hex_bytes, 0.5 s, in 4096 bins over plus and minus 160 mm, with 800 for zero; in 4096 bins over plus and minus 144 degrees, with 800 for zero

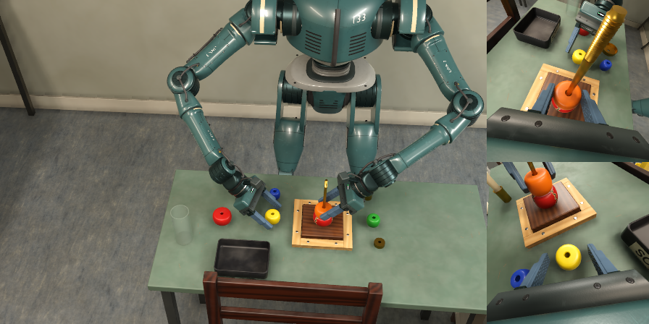R 38 1441 1175, 69 68 -25, -35 1 -94, 73. L 187 1384 1149, -73 69 0, 0 1 100, 49. Base. Camera 1464, -2 72 70, 100 3 0

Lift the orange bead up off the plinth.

8927F46A28008008005689477FC6CC800800800A51800800800
